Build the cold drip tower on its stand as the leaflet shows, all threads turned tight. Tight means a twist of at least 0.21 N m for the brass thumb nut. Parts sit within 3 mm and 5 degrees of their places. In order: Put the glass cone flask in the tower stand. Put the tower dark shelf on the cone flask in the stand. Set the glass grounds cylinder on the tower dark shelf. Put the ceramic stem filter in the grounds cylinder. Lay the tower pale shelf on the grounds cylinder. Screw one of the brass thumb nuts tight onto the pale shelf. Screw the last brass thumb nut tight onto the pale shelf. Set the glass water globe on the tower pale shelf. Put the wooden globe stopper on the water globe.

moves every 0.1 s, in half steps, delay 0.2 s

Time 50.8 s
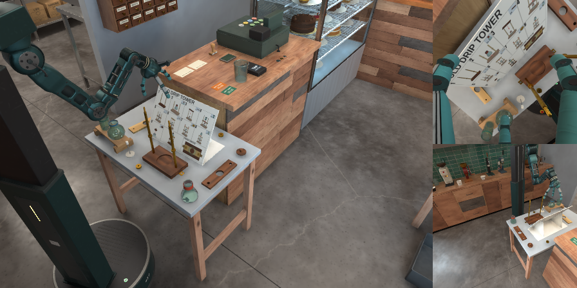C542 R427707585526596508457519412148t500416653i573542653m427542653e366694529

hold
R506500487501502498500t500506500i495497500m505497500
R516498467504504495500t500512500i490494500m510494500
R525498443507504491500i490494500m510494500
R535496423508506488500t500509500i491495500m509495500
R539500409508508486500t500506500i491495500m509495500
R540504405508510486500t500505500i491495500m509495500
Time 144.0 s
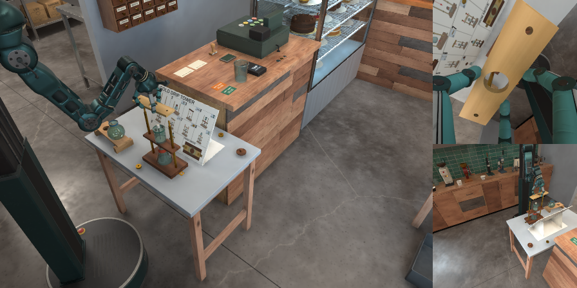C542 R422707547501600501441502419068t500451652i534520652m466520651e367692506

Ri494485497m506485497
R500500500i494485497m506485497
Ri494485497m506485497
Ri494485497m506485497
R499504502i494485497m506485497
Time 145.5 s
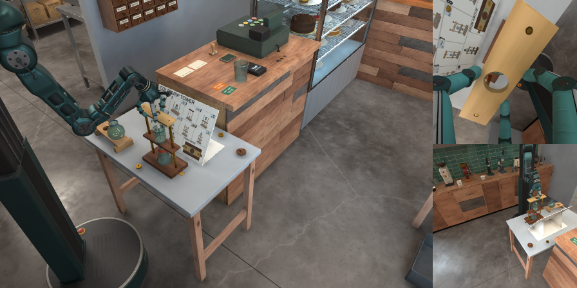C542 R424716544502600501436502423069t500451652i534520652m466520651e363693503

R498510499i494485497m506485497
R498510499i494485497m506485497
R500510500i494485497m506485497
R500510500i494485497m506485497
R500508500i494485497m506485497
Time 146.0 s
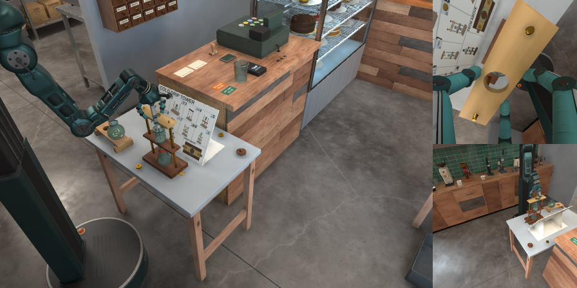C542 R424719544502600501436502423069t500451652i534520652m466520651e362694502

R500506500i494485497m506485497
Ri494485497m506485497
Ri494485497m506485497
Ri494485497m506485497
Rt500516497i494491498m505490498
R500502500t500505500i499497500m501497500
Rt500499500i501500500m499500500
R500500500t500499500i501501500m499501500
R500496500t500499500i502501500m498501500
R500486500t500499500i502501500m498501500
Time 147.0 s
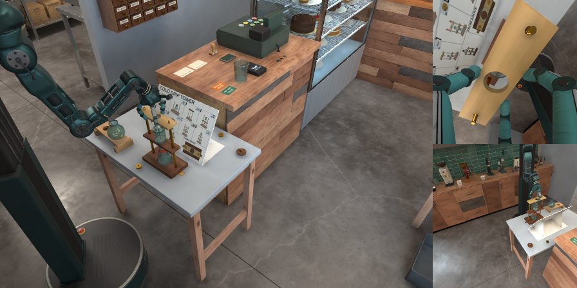C542 R424720544502600501436502423070t500449653i535520652m465520651e361694502

R500474500t500495500i508505500m492505500
R500468500t500493500i512507501m489507501
R500474500t500496500i510506501
R500486500t500501500
Rt500504500m498501500
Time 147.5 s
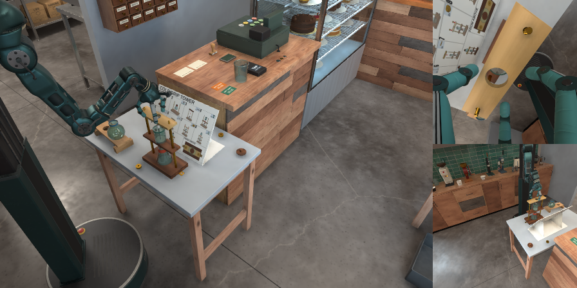C542 R424715544502600501436502423084t500444653i541524652m459524652e363693503

R500498500t500503500
hold
R499500498t500503500i497498500m503498500
R490498491503492497500t500508500i492496500m508495500
R480496482506484493500t500512500i490494500m510494500
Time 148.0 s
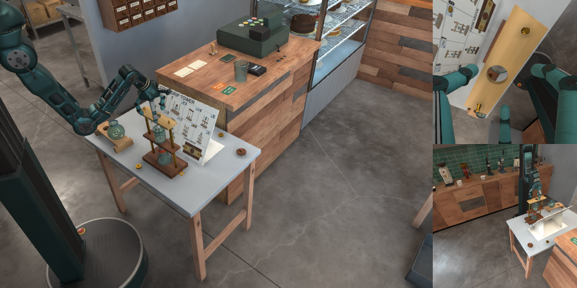C542 R424713544502600501436502423092t500445653i547527653m453527652e364693503

R471496471507478490500t500512500i490494500m510494500
R463496462508472486500t500512500i489494500m510494500
R459496461509470484500t500512500i489494500m510494500
R461498462507468483500t500503499i497498499m503498499
R462510464504468485500t500509498i490494497m510494497
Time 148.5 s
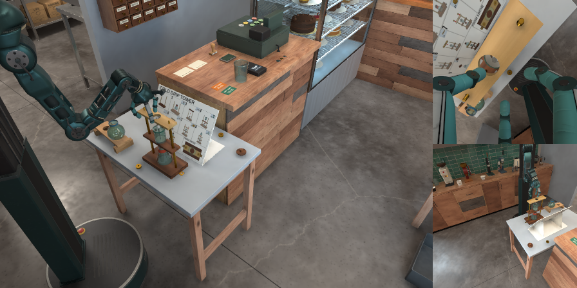C542 R418713539509599507449510415065t500459653i536521653m464521652e356696497

R465522469504466487500t500503500i497498500m503498500
R468536474503466488500t500505499i494497499m505497499
R470548475501466488500t500509498i489493497m511494497
R473562478499466489500t500501500i498499500m501499500
R476570483496464493500t500498502i503502502m497502502
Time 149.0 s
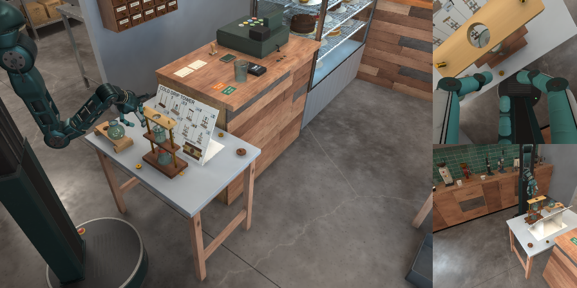C542 R409716530519597516478520404044t500469652i526515652m473515651e339698489

R477580487495464494500t500494502
R480586490495464494500t500497501i505503501
R481588494493464496500i502501500
R482586497490464497500
R484580504490464497500
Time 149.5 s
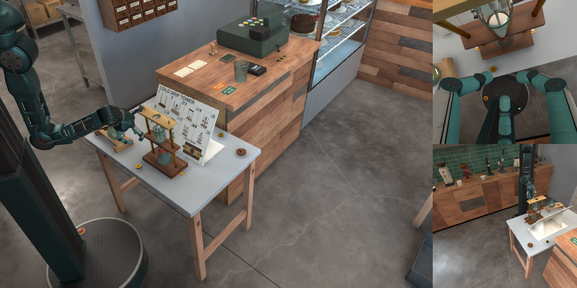C542 R402735526520596520511518402045t500469653i526515653m473516652e329697488

R487574509488464499500
R487570515487466501500
R488566519487466502500
R489562524486466504500
R490556526486468506500
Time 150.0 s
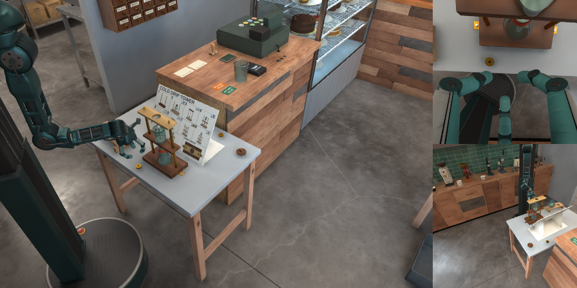C542 R398757527516597517542509410046t500469653i527516652m473516653e332698488

R492554529485468508500
R491552531485468508500
R493554533487468509500
R494554529489470509500
R496548522491478508500
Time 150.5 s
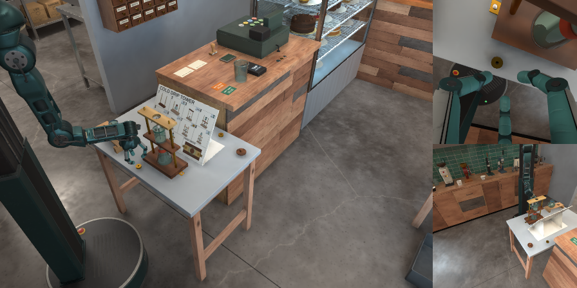C542 R395772534506600507567501426046t500469653i527516652m473516653e345698492

R494538515494486507500
R496520507497492503500
hold
hold
R499520498
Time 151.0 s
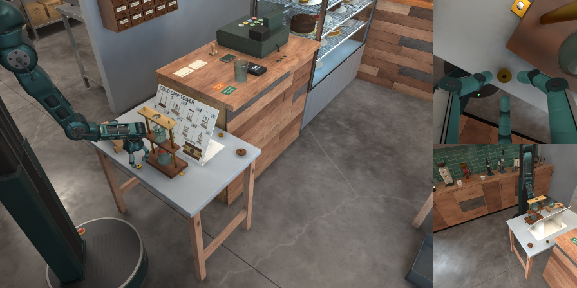C542 R393783539500600500580500439046t500469653i527516652m473516653e357696499

R499540498502502501500
R500542500
R500534500
R500520500
hold
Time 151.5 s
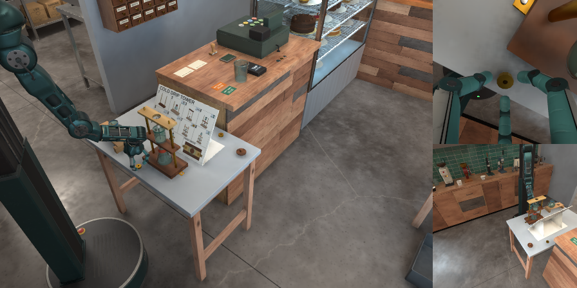C542 R393789539499600501579501439046t500469653i527516652m473516653e360694501

hold
Rt500503500i498499500m503498500
Rt500505500i496498500m505497500
Rt500505500
Rt500505500i496498500m505497500
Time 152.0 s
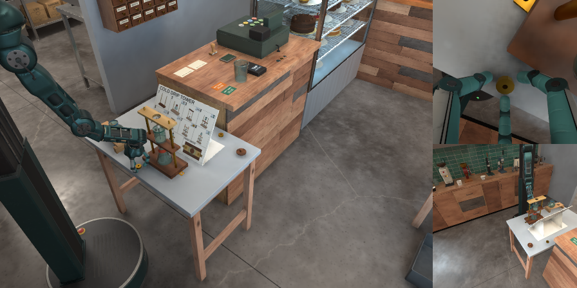C542 R393792539500600501579501439045t500469653i526515652m473516653e362694502

Rt500505500i496498500m505497500
Rt500505500i496498500m505497500
Rt500505500i496498500m505497500
Rt500505500i496498500m505497500
Rt500501500i496498500m501500500
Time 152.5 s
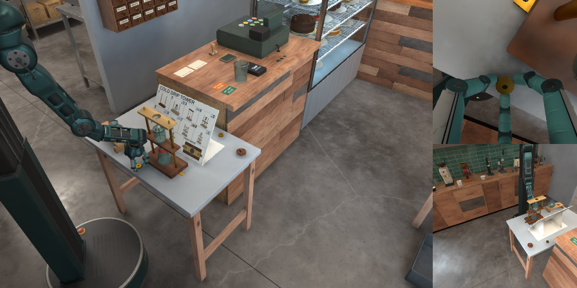C542 R393792539500600501579501439029t500477653i521512652m480511653e362694502

Rt500503499i497498499m504498498
Rt500507497i492496496m510494495
Rt500509496i491495495m512493494
Ri491495495m511494495
hold
hold
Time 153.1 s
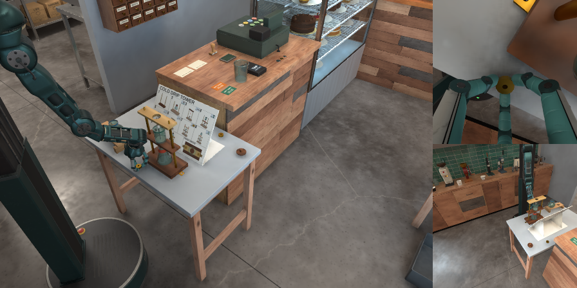C542 R393792539500600501579501439024t500480653i518510652m483510653e362694502

R500484500
R500468500500502500500
R494450492500508500500
R485436479500516500500
R474424468500526500500
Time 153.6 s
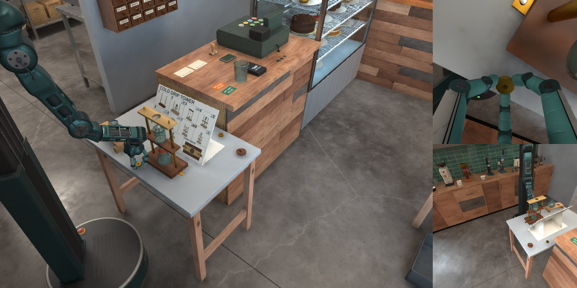C542 R393787539500600501579501438024t500480652i518510652m483510653e359695501

R469418462500532500500t500509496i489494495m512493494
R473418463500534500500t500510495i488493494m514492493
R485418466498536499500t500511495i487493494
R500418473498536499500
R514416479500536500500
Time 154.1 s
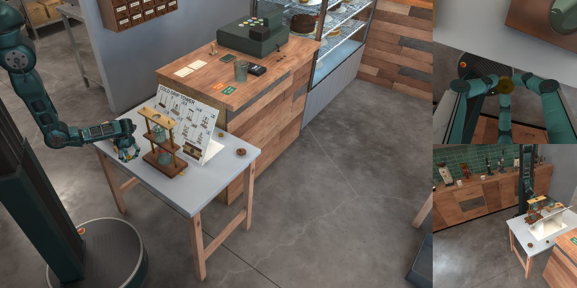C542 R387767531500600501561501420023t500480652i518510652m483510653e340698490

R528414483500536500500
R537412486499536502500
R546412490499536502500
R554412495500534500500
R561414499500534500500
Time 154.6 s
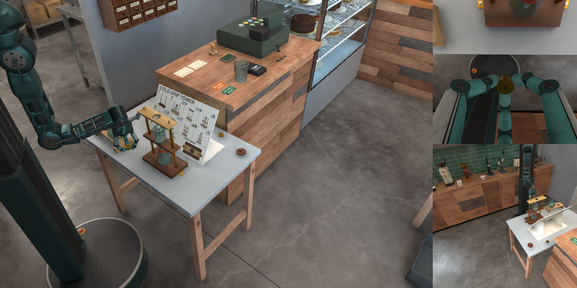C542 R393744526500600501532501405023t500480652i518510652m483510653e336698488

R564416502500534500500
R569420505500532500500
R573426506498532499500
R578434510498530499500
R583440516500528500500
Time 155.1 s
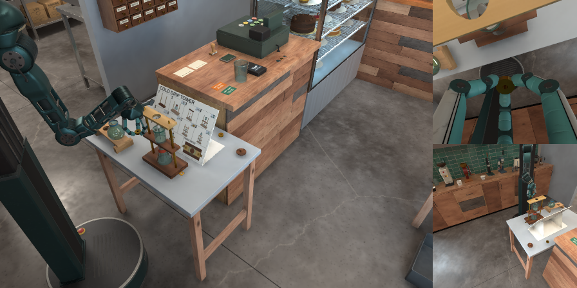C542 R410722526500600501502501400023t500480652i518510652m483510653e351697492

R590452522500524500500
R592462527500522500500
R585476524500518500500
R571486522501516498500
R548500514501512498500
